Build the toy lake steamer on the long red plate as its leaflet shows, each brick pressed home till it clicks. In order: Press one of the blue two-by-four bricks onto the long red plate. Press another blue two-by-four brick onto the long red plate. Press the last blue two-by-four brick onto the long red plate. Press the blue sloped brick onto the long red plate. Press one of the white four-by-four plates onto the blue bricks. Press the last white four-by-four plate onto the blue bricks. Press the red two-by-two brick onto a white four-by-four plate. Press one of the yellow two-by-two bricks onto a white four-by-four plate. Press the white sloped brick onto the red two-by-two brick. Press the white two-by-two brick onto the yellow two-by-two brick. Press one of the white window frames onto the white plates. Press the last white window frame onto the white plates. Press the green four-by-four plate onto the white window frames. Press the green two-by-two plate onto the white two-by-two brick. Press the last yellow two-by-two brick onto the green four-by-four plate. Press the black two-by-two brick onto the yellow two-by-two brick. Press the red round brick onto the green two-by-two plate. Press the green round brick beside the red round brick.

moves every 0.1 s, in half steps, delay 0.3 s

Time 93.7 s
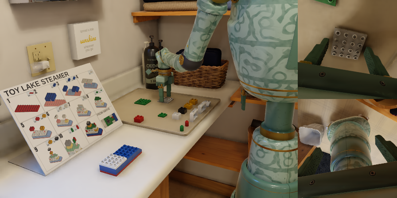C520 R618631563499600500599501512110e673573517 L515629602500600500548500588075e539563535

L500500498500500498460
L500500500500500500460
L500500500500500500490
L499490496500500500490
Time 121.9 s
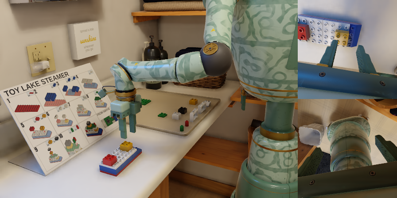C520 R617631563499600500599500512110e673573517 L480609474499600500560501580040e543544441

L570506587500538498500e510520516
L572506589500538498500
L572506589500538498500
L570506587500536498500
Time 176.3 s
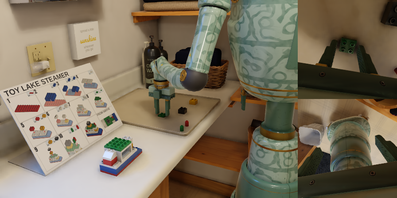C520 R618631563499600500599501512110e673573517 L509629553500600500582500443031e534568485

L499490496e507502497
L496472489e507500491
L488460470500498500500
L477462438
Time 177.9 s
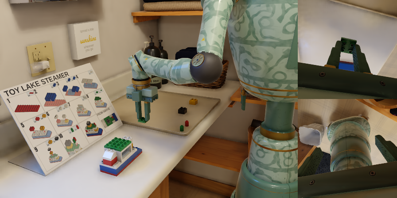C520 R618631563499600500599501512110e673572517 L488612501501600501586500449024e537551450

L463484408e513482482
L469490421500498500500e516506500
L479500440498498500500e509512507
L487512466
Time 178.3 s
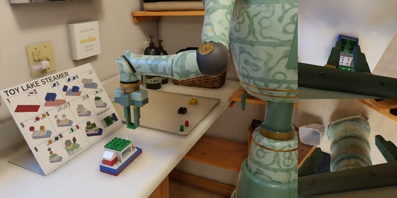C520 R618631563499600500599501512110e673573517 L478607477500600501587500451024e540542441

L494514485
L499508496
hold
hold
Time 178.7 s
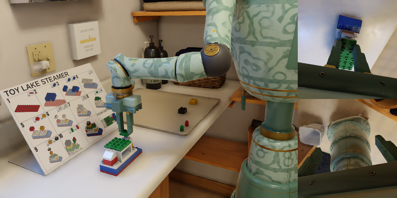C520 R617631563499600500599501512110e673573517 L475609468500600500588500452024e541544442

L502506502
L502510502
L500510500
L500508500
hold
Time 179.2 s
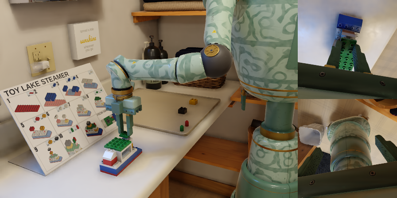C520 R618631563499600500599501512110e673573517 L475610468500600500588500452024e541545443

L500504500
L500508500
L500510500
L500516500
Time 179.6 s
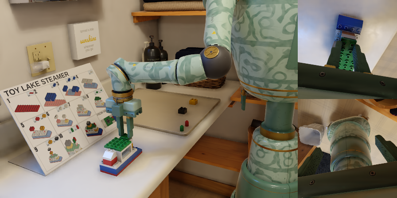C520 R618631563499600500599501512110e673573517 L475611468500600500588500452024e541545443

L500520500
hold
hold
L500508500
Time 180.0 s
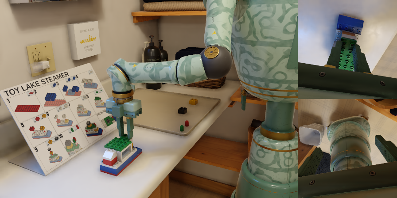C520 R618631563499600500599501512110e673573517 L475612468500600500588500452025e541546444

L500502500
hold
hold
hold
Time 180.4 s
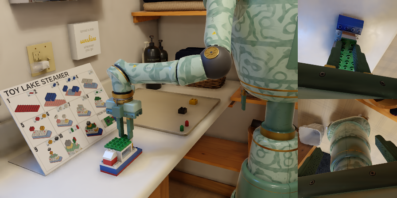C520 R618631563499600500599501512110e673573517 L475612468500600500588500452024e541546443

L502502500500500500524
hold
hold
L500500500
L501490504
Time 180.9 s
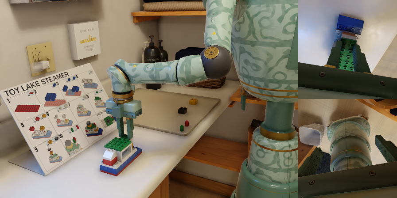C520 R618631563499600500599501512110e673573517 L475613468500600500588500452048e542546443

L506472511
L520468529e507494493
L536480558e512506502
L549492580e513514510
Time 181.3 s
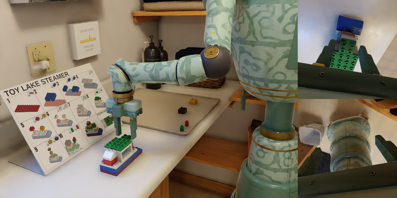C520 R617631563499600500599501512110e673573517 L475610470500600500588500452048e542545442

L554500589e510518516
L556504589500502498500e507522521
L556506589e504526525
L555506591e502528529
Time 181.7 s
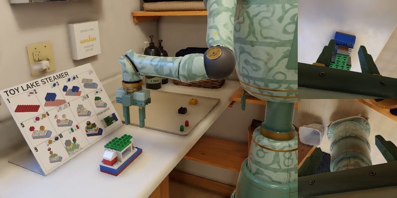C520 R618631563499600500599501512110e673572517 L485608485499600499588500452048e545547444

L555506591500502500500e499532532
L555506591e498534538
L556506589e498534544
L556506589502502498500e499536550
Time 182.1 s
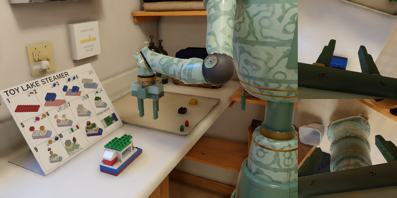C520 R618631563500600500599500512110e673572517 L497609504500600499587500451048e545553450

L556506589e502538557
L556506589e505536563
L556504589500502500500e508534570
L558506589e511534572
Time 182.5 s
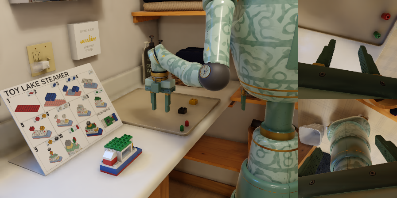C520 R618631563499600500599501512110e673573517 L509611524500600500586500450048e545561461

L557506591e517532577
L556506589500502498500e519526580
L556504589e521520578
L556504589502502500500e523516578
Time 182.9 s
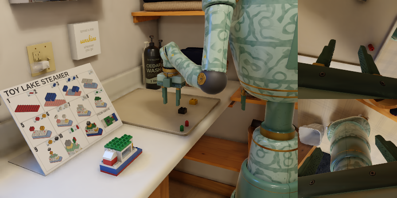C520 R618631563499600500599501512110e673573517 L522612543500600500586500449048e548569477

L556504589502502500500
L556506589
L556506589500502500500
L552506585
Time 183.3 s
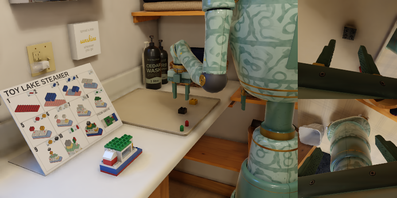C520 R618631563499600500599500512110e673573517 L534613563500600500585500448048e553572494

L549506578
L539510562
L528514543
L515514522502502498500
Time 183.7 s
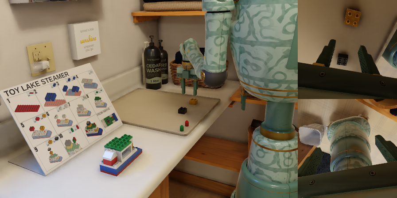C520 R618631563499600500599501512110e673573517 L545615581500600499585500447048e556572511

L505508507
hold
hold
hold
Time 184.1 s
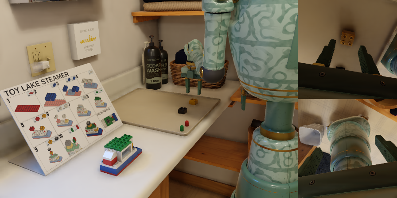C520 R618631563499600500599501512110e673573517 L549618587500600500584500446048e556571516

L500520500
L500540500
L500546500
L500538500
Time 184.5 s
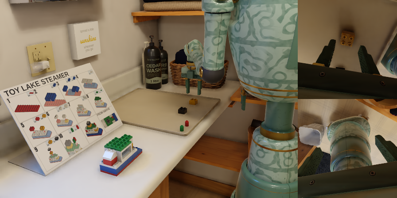C520 R618631563499600500599501512110e673573517 L549618587500600500584500446048e556571516

L500526500
L500516500
L500508500
hold
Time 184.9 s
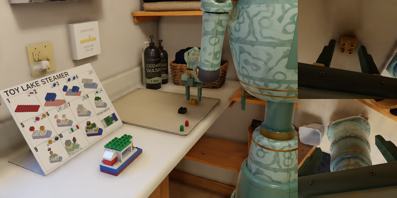C520 R618631563499600500599501512110e673573517 L549627587500600500584500446048e552571515

hold
L500500500500500500460
L500500500500500500460
L500498500500500500469
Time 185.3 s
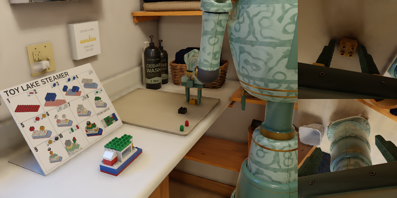C520 R618631563499600500599501512110e673573517 L549629587500600500584500446048e551571515

hold
L500496498
L497480491
L488466482
L472464455
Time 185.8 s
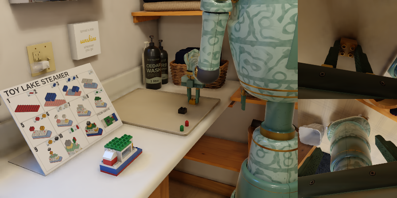C520 R618631563499600500599501512110e673573517 L549629587500600500584500446030e551571515

L458472427
L446480411500498500500
L443484407
L441486406
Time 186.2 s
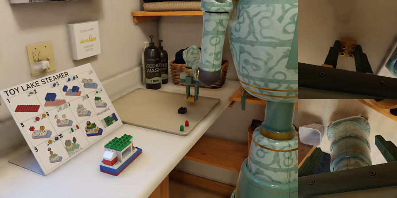C520 R618631563499600500599501512110e673573517 L545622581500600500584500446030e552572506

L441488406498498502500
L443488405
L443488405
L443488407
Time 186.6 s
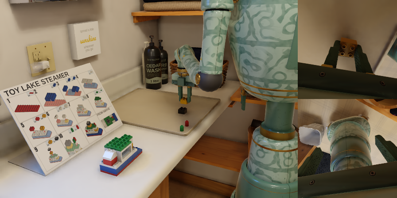C520 R618631563499600500599501512110e673573517 L533618561500600501585500447030e547571488

L443488409498498500500
L443486409
L445486409
L445486407500498500500e494454428
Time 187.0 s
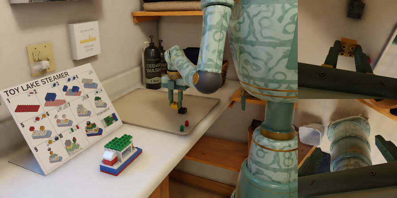C520 R618631563499600500599501512110e673573517 L520616541500600500585500448030e542565470

L443488407e501456436
L443488407e503456442
L443486409e504456448
L445486409e505458454
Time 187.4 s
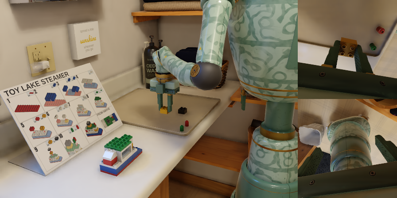C520 R618631563499600500599501512110e673572517 L508613521500600500586500449030e540555454

L445488407500498500500e506460458
L445488407e505462466
L443486409500498502500e513480480
L443486409e515494492
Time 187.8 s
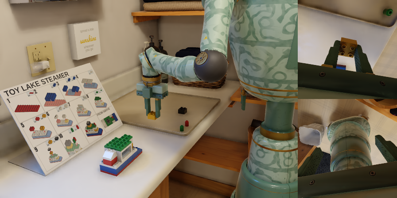C520 R618631563499600500599501512110e673573517 L496610501501600500586500449030e540546443

L445486409498498502500e512504502
L445488407e503506505
L445490409498498500500e490498501
L451492420
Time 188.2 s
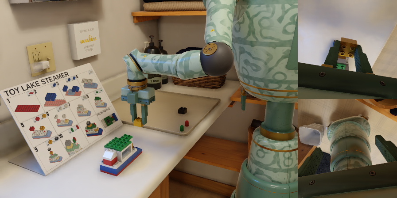C520 R618631563499600500599501512110e673573517 L484607483500600501587500450030e542543441

L459498433
L472508455
L487516478
L497514493
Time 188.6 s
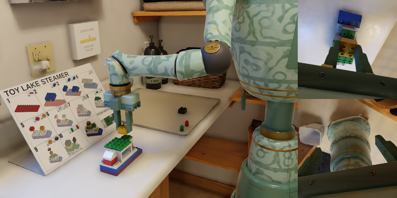C520 R617631563499600500599501512110e673572517 L472605462501600501587499451030e539541440

hold
hold
hold
L500504502
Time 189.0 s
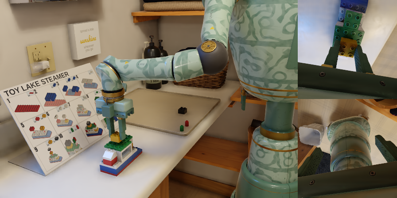C520 R618631563499600500599501512110e673572517 L469608458500600500587500451030e538542441

L500510502
L500510500500498502500
L500506500
L500504500
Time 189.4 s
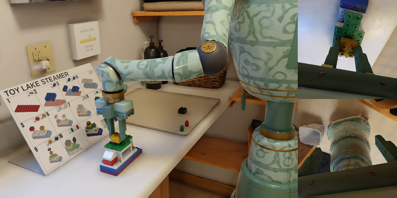C520 R618631563499600500599501512110e673572517 L469609458501600500587500451030e538542442

L500504500
L500506500
L500510500
L500516500
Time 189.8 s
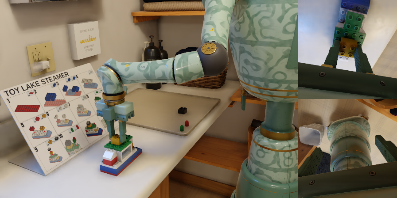C520 R618631563499600500599501512110e673572517 L469610458500600500588500452030e539543442

L500518500
L500516500
L500514500
L500508500
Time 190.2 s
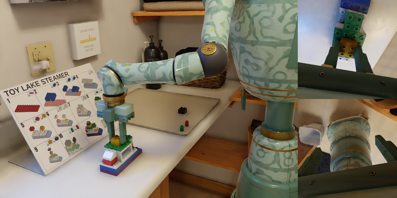C520 R618631563499600500599501512110e673572517 L469611458500600500588500452030e538544442

L500502500
Le501506504
hold
hold
L500502500500500500510
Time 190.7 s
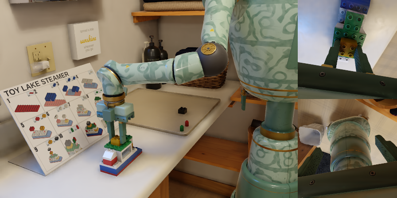C520 R618631563499600500599501512110e673572517 L469611458500600500588500452030e539544442

hold
hold
hold
L502494500
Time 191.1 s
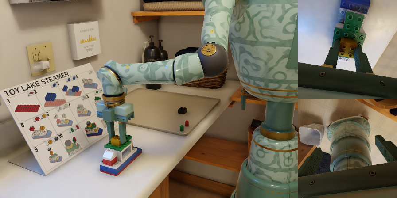C520 R618631563499600500599501512110e673572517 L469611458500600500588500452040e539544443

L502476500
L505458507
L521454535e513498494
L541464565e523518507
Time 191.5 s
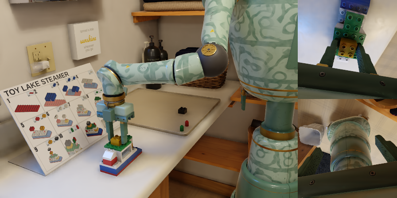C520 R618631563499600500599501512110e673572517 L469609458500600500588500452040e539543442

L552484585500502498500e524522514
L557502593e520520515
L559512596e518522517
L559516596e515526520
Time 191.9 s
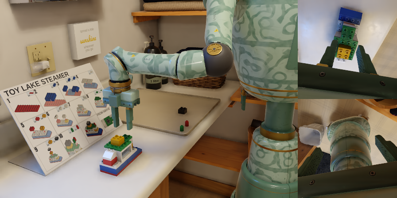C520 R618631563499600500599501512110e673573517 L475602467499600500588500452040e542544441

L559514596e510528526
L561514596e508530529
L559514596e502530531
L559514596e492524529
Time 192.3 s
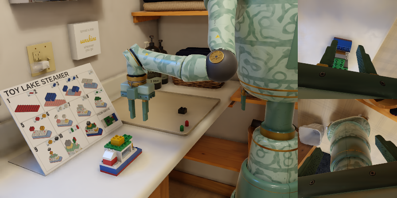C520 R618631563499600500599501512110e673572517 L489604490500600500587500451040e547550447

L559514594500502500500e491526535
L559514592e497534546
L559512594e502540557
L559512596e505540563
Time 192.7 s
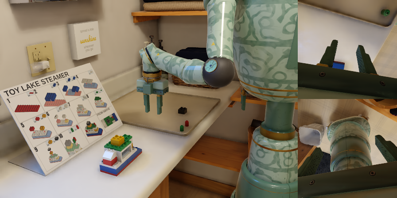C520 R617631563499600500599501512110e673572517 L502608511500600499587500451040e546556454

L559512596502502498500e510538570
L557514593e515536573
L559514592
L557512591
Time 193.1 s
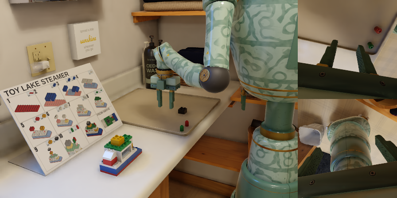C520 R618631563499600500599501512110e673573517 L513610529499600499587500450040e546563463

L554512587
L547514576
L536518556
L523518536
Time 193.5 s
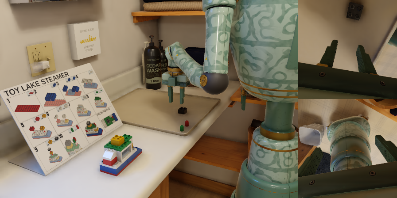C520 R618631563499600500599501512110e673573517 L527614551500600500587500450040e551571484

L510512516
hold
hold
hold
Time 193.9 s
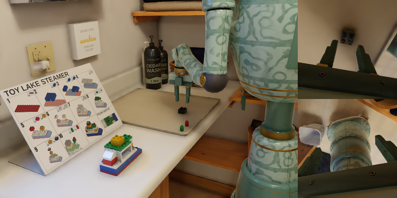C520 R618631563499600500599501512110e673573517 L533617560500600500587500450040e552572491

L500520500500500500508
L500542500
L498546498
L500536498
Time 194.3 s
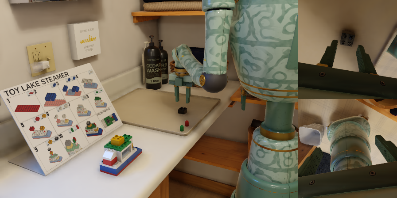C520 R618631563499600500599501512110e673573517 L533619560500600500586500450046e551572490

L500526500
L500518500
hold
hold
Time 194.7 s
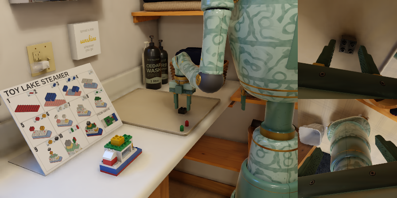C520 R618631563499600500599501512110e673573517 L533628559500600500586500450048e548571489

hold
L500500500500500500460
L500500500500500500460
L500500500500500500463
hold
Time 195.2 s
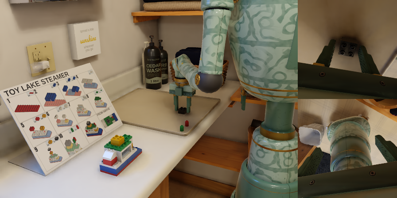C520 R618631563499600500599501512110e673573517 L533629559500600500586500450048e548571489

L499488496
L495472491
L486462474
L467462447
